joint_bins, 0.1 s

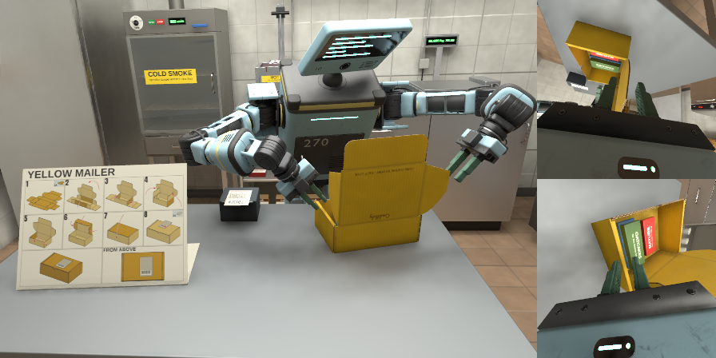R joints 108 48 -73 99 -68 70 41, 521 -134 115, -6 64 -76, -8 76 65, 20. L joints 132 51 -94 84 -51 71 -56, 587 219 198, 5 -65 -76, 100 10 -1, 34. Torso joints 351. Base. Camera 1484 -357 583, -92 8 -37, 10 99 -4

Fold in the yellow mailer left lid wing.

125 129 127 130 126 125 129 47 125 126 128 128 127 125 128 78 128 128 128 128
